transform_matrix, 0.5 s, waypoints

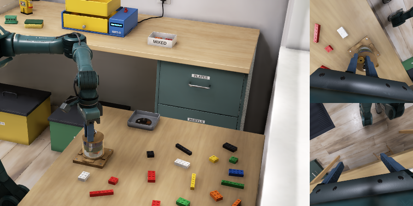R 341 -239 165, 0 0 -100, 0 100 0, 110. L 533 132 106, 1 0 -100, -75 66 0, 22. Base. Camera 1274 -1007 946, -36 81 -46, 90 43 5
right matrix: -1.000 0.000 0.001 0.341 0.000 1.000 0.000 -0.239 -0.001 0.000 -1.000 0.165; gripper: 0.110
left matrix: -0.656 -0.755 0.007 0.533 -0.755 0.656 0.001 0.132 -0.005 -0.004 -1.000 0.106; gripper: 0.022
base: 0.000 0.000 0.000

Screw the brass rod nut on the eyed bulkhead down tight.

left matrix: 0.261 -0.965 -0.001 0.537 -0.965 -0.261 0.003 0.132 -0.003 0.000 -1.000 0.106; gripper: 0.025
